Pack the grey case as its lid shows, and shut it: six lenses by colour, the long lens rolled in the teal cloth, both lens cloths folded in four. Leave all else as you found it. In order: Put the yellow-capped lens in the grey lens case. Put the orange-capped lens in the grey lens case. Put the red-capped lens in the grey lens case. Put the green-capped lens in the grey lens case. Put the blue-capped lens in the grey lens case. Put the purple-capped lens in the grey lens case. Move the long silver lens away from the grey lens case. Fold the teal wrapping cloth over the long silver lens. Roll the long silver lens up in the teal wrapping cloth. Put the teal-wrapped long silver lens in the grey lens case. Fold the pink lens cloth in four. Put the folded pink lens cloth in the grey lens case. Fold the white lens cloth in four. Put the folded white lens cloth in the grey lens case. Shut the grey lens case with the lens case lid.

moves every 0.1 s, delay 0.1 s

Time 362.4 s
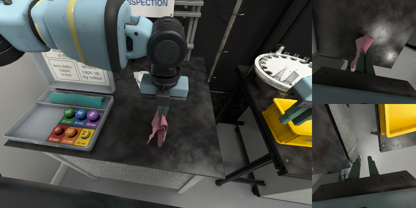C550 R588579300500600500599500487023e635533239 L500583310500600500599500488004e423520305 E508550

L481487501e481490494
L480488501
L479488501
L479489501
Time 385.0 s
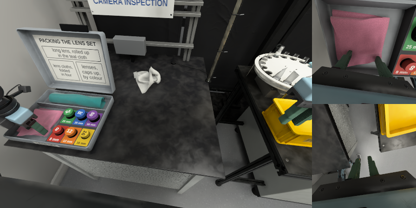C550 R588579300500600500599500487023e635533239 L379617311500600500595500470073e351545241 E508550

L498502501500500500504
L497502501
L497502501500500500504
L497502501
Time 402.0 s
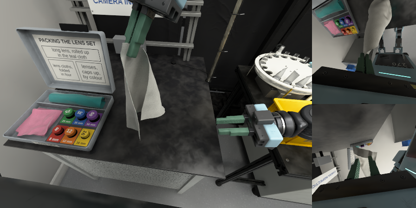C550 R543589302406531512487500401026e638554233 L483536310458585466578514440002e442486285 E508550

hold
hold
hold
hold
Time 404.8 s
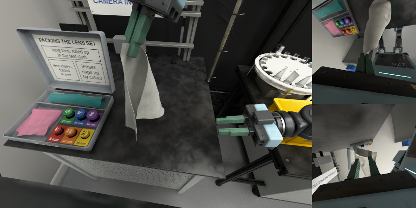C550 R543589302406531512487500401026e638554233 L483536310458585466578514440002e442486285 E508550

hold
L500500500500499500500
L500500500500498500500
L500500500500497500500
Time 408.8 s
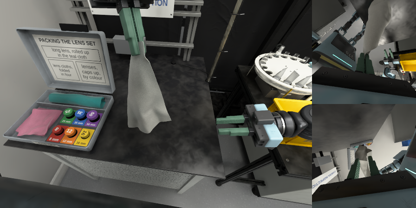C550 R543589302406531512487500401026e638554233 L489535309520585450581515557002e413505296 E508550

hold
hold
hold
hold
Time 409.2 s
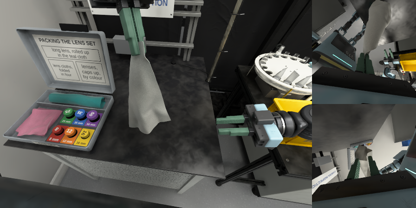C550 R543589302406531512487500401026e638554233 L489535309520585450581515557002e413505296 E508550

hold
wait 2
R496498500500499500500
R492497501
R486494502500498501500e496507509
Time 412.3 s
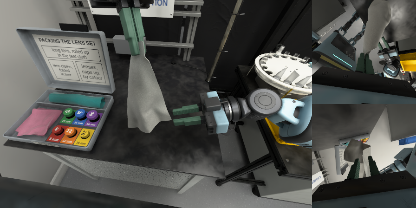C550 R508583306404529502498500400026e623560259 L489535309520585450581515557002e413505296 E508550

R490503501500501500500
R490503501
R490503500
R491503500
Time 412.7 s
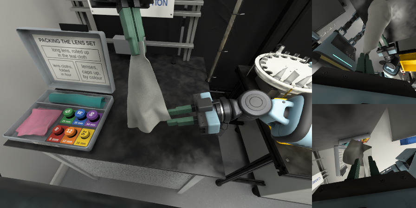C550 R504584306404529503497500400026e621561262 L489535309520585450581515557002e413505296 E508550

R492503500
R494502501
hold
R499500500
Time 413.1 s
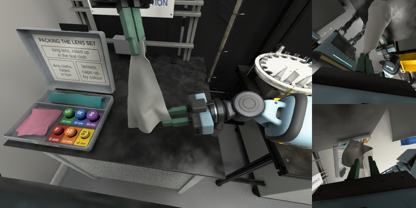C550 R501585306404529503497500400026e619561263 L489535309520585450581515557002e413505296 E508550

R500500500500500500486
hold
hold
hold
R500500500499500500488
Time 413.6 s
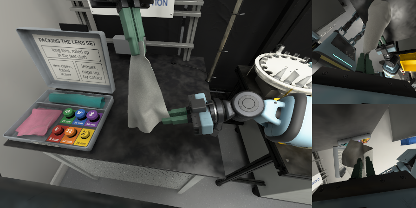C550 R501585306404529503497500400012e619561263 L489535309520585450581515557002e413505296 E508550

hold
hold
hold
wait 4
R502499499500500498500e501492501 L501500500500499499500
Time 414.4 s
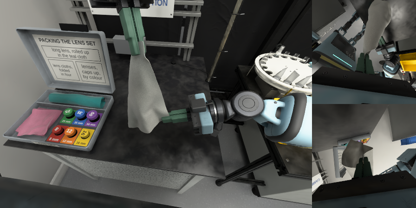C550 R501585306404529502497499400002e619561263 L489535309520585450581515557002e413505296 E508550

R505498498500500497500e504487500 L501500499499498498500e496506503
R510496497500501495500 L502500498498496497500e493509503
R515495496500501493500 L503500497498495496500
R519493496500501490500 L504499496498494495500
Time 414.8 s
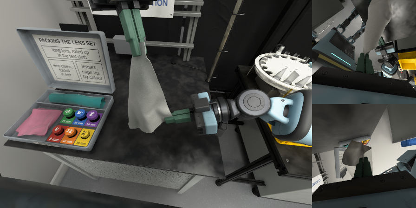C550 R506583305407536503496500400002e622554262 L490535308526583450578513561002e411507297 E508550

R521493494500501489500 L505500495498493494500e487509500
R522492494500501489500 L505501496498493493500e486515502
R522492494499501488500 L505501496497493493500e487517503
R521491494499501488500 L505501496497493493500e486515501
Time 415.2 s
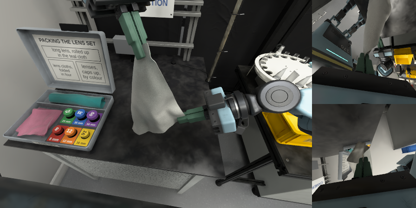C550 R515580303414551505495500400002e626542257 L492535306538578450573508568002e405513298 E508550

R521491494499501488500 L505501495497492493500e485510498
R522491493499501488500 L505501495497492493500
R522490493499501488500 L505502495497493493500
R521490493499500488500 L505503496497493493500e485514498
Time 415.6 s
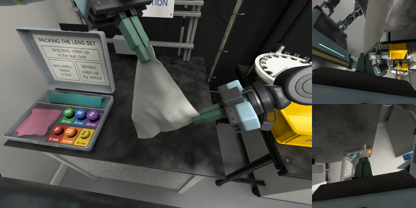C550 R525575300424565506493500400002e629532252 L494536304551571452565504576002e399517297 E508550

R521490493499500488500 L505503496498492493500e486517499
R521490493499501488500 L505504496497492492500e485517498
R520490493499501488500 L506505495497492492500e484515496
R519490493499500487500 L506506495497492493500
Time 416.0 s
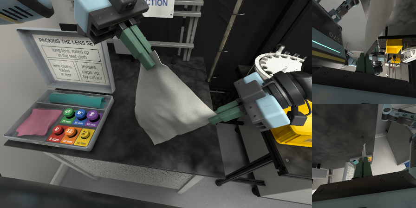C550 R534571297437577506492500400002e630526248 L497538302565563456556500583002e393524296 E508550

R519490493499500487500 L505507495497492493500
R518489493499501487500 L505507495497492492500
R517489493499501487500 L505507495497492492500
R516490493499501488500e496483496 L506508495497492493500
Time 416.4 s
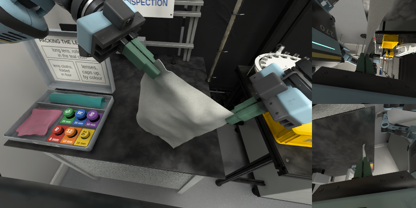C550 R542566294453588505491501400002e630520245 L499541300576553462546498589002e387529293 E508550

R516490494498501488500e495484498 L506509496497492493500
R515490494498501487500e495490502 L505510495497492493500
R514490494498501487500e496494504 L505510495497492492500
R513491494499501487500e495492504 L505511495497492492500
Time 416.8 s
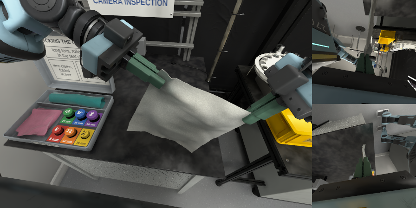C550 R548562291470595504489500401002e628515245 L501545298585543470535498594002e382534290 E508550

R512491495499500487500e494492506 L506511496498492493500
R511491495498500488500e493494508 L506512495497492493500
R510491495498501488500e492492508 L506513496497492493500
R508492495499501488500 L505512496497492493500
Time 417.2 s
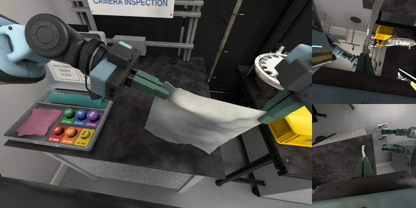C550 R553558289488599502489500401002e625512248 L504550296592532479523499597002e378538288 E508550

R507493495499501489500 L504511496498493494500
R506494496498501491500 L503509496498494495500
R505495497499501493500 L503507497498496496500
R503497498499500496500 L502505499499497497500
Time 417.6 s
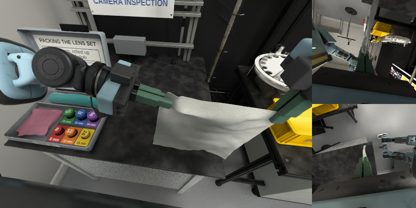C550 R556555288501600500487501401002e622508250 L506554294596524486514500599002e377542287 E508550

R502498499500500497500 L501503499
hold
hold
hold
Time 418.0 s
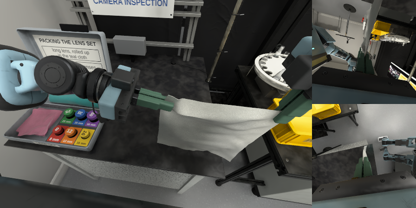C550 R556555287504600500488501401002e621507250 L506555294597523487513500599002e377542287 E508550

hold
hold
hold
hold
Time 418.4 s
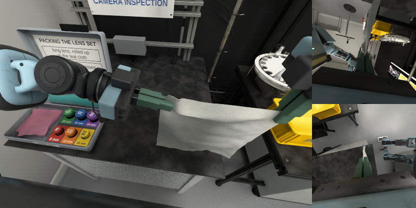C550 R556555287504600500488501401002e621507250 L506555294596523487513500599002e377542287 E508550

hold
hold
hold
hold
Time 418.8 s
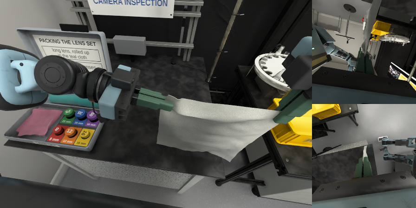C550 R556555287504600500488501401002e621507250 L506555294596523487513500599002e377542287 E508550

hold
hold
hold
hold
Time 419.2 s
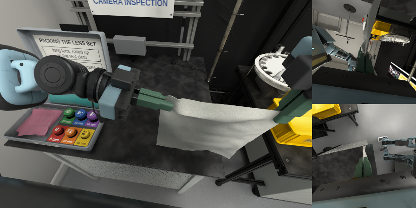C550 R556555287504600500488501401002e621507250 L506555294596523487513500599002e377542287 E508550

hold
hold
hold
hold
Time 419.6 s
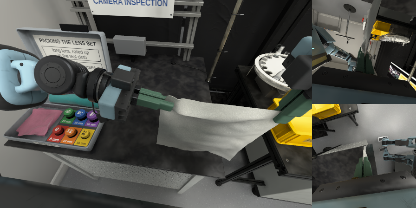C550 R556555287504600500488501401002e621507250 L506555294596523487513500599002e377542287 E508550

R501502500498500500500 L501502501499499500500
R502505501495500501500 L502505501498499500500
R503510502492501501500 L503510502496498501500
R504514503489501501500 L503514503494498502500
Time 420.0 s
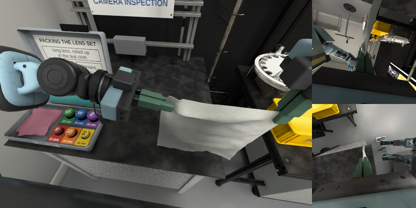C550 R557557288503600494487494401002e621509251 L507557294597523488512503599002e377542287 E508550

R505515505490500501500 L503515506494498502500
R505515508492500500500 L504515509494499501500
R504514512496500500500 L503514512495499501500
R502513515 L502514515497499501500
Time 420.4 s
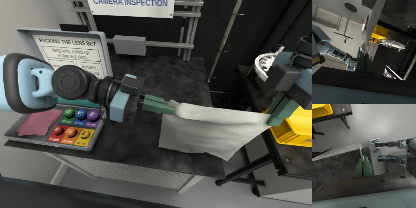C550 R559564291503598482487482402002e620513256 L508564298596524488510512599002e379546289 E508550

R502513515500500500500 L502513515497499500500
R502513515 L502513515498499500500
R502513515 L502513515499499501500
R502513515e497504506 L502513516
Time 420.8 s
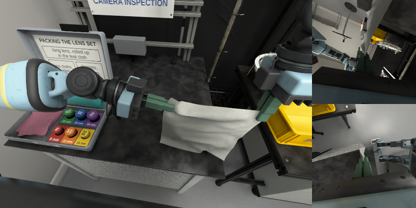C550 R560569298503598482487482402002e619515259 L509569304596524488508515599002e381552290 E508550

R502514515501500500500e496503506 L502514515501500501500
R502514515 L502514515501500501500
R502513515501500500500 L502514515501500502500
R502514515 L502514515
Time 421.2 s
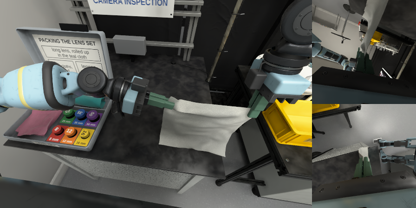C550 R560575304503598483487483402002e617517262 L510575311596526488508514599002e384556292 E508550

R502514514502500500500 L502514515501500501500e507505504
R502514515503500500500 L502514515502500501500
R502514515504500500500 L502514515504501502500
R502514515505500499500 L502514515504501502500
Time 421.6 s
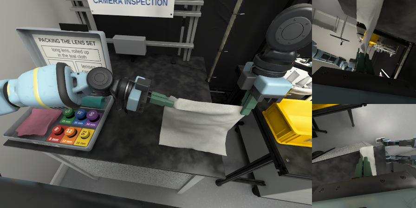C550 R561581311503599486487487402002e616520265 L511581317595529488509511599002e387559293 E508550

R502514515505500499500 L502514515505501502500
R502514515505500499500 L502514515505501502500
R502515514506501499500 L502515515505501502500
R502516513506501499500e499502502 L502515513505502502500
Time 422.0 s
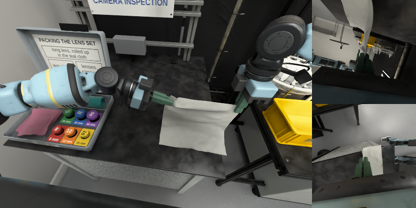C550 R562588317505600494487495401002e615523267 L511587324594532488511504599002e391562295 E508550

R501515510507500499500 L501515510508503503500
R501513508508500499500 L501514508510503503500
R501512503509500499500 L500512504511504504500
R500511500509500499500 L500510500512505504500
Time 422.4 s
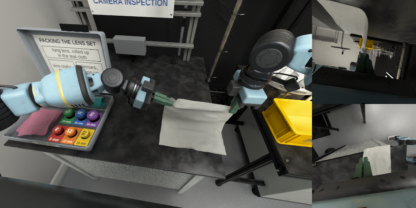C550 R563594320506600505487506401002e616524266 L512594327592538488516491598002e394563296 E508550

R500510497508500499500 L500509497513505504500
R500509495508500499500 L499509495512505504500
R499508493508500499500 L499508494512505504500
R499507492508500499500 L499507492512506504500
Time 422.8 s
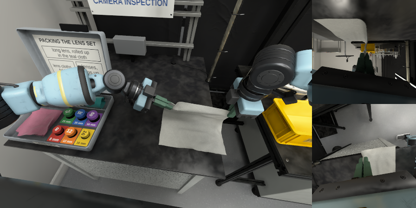C550 R562598318507598517487518403002e619526264 L512598325588546489525475594002e394562297 E508550

R499506492507500499500 L499507491512506504500
R499506491507500499500 L499506491511507504500
R498506490506500499500 L498506490511507504500
R498506489506500499500 L499506489511507504500e500490502
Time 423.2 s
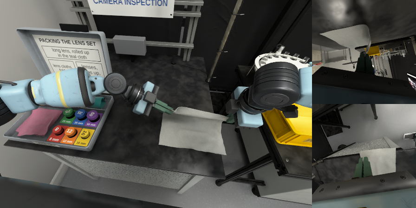C550 R562600314509596527487528405002e621527261 L511600321584553489536461585002e394559297 E508550

R498506489506500499500e508517495 L499506489511507504500e500490502
R498506489506500499500e512540493 L499505489510507504500e500491502
R498506490505499499500e512549492 L499505490509506503500
R500504491505500499500e507544492 L499504491509505503500
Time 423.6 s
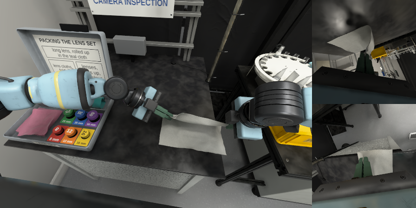C550 R561603310510593535488536407002e625541259 L511603317580559489546451574002e394555298 E508550

R500502494504501500500e506529492 L499503493507504502500
R500502496503500500500e501515496 L499502496504503501500
Re501505498 L499501498
hold
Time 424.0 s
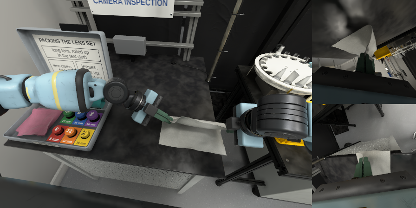C550 R561604308510591539488540409002e627549256 L510604315578561490550447568002e394554298 E508550

L500500500
hold
hold
hold
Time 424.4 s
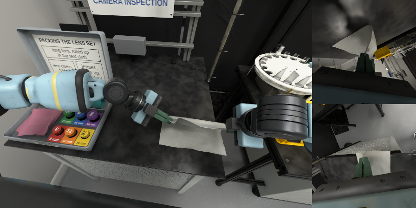C550 R561604308510592539488540409002e627549256 L510604315578561490550447569002e394554298 E508550

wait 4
R500501499e499505500 L500501499502502500500
R499502498501501499500e500509500 L499502498505504501500
R498503497502501499500e498515500 L499503497507506501500
R498503497e499518498 L498502497509507501500
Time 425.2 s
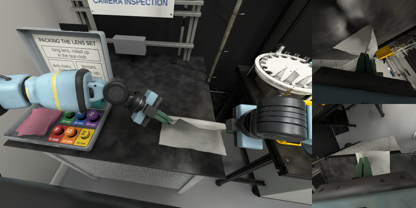C550 R560604307511591540488541410002e626552256 L510604314577562490554443562002e394554298 E508550

R498504496502500499500e500519497 L498504496510508501500
R498504496e498517498 L498503496510508501500
R498504496502501500500e498517497 L498504496509508501500
R498504496502501500500e498516497 L497504496509508501500
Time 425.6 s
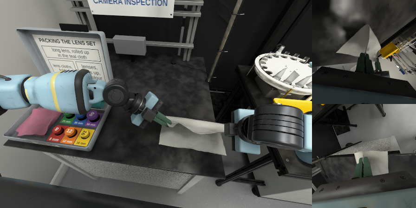C550 R560606305512590542487543411002e626560255 L509606312575565490561436547002e394554298 E508550

R498504496502501499500e498515498 L498504496510508501500
R498504496502501499500e497515498 L498504496510508501500
R498504496502501499500e497514498 L498504496510509501500
R498505496502500499500e498514497 L498505496510509501500
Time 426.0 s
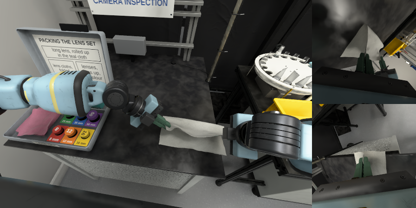C550 R559608303513589544486546412002e625566254 L508608310573568490567432529002e394553298 E508550

R498506495502500499500e498514496 L498505495509508501500
R498507494502500499500e497514496 L498506494509508501500
R497506494e497514496 L497507494509509502500
R497507494502501500500e497514495 L497508494509509502500
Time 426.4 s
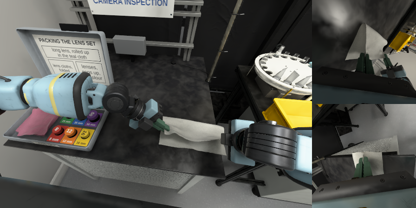C550 R558610301514587546487548413002e623572253 L507610308570570491571430511002e394553298 E508550

R497508494502501499500e497513496 L498507494509509502500
R497508494502500499500e497513496 L498508494508509502500
R498507495502500499500e497511495 L498507495508508502500
R498505496e498509496 L498506495507507501500
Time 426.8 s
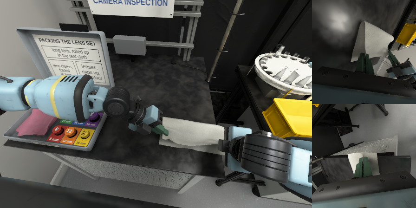C550 R557614298515586549487551415002e622578251 L506613306567574491573432493002e395553299 E508550

R499504497e498506497 L499504497505505501500
R499503498 L499503498503503501500
R500501499501500500500
hold
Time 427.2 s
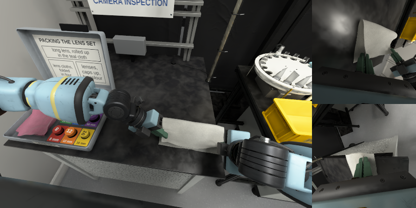C550 R556615297515585550487552415002e621580250 L506615305566575491573434485002e395553299 E508550

hold
hold
R499500500499500500511 L499501500500500499511
hold
hold
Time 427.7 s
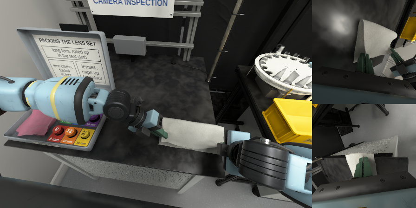C550 R556615297515586549487551415009e621580250 L505615305567574491573433485012e395554299 E508550

L500500500
R502499499 L498499500
R504498498 L496498501
R505496498 L495496501
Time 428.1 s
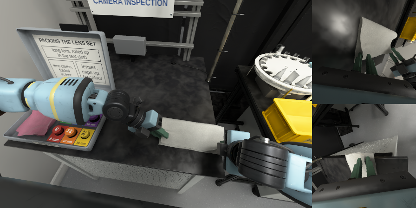C550 R557615297515586549487551415013e622579249 L505615305567574491573433485013e394553298 E508550

R506495498 L494495501
R508495499 L492494501
R509495499 L490493501
L489492501
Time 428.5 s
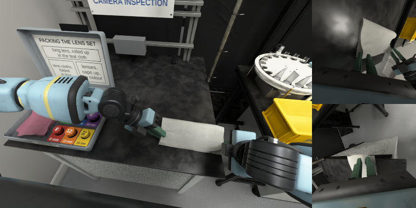C550 R560613296515586549487551415013e625577247 L502612305567574491573433485013e391552296 E508550

R502499500 L489492501
L493495501
hold
hold
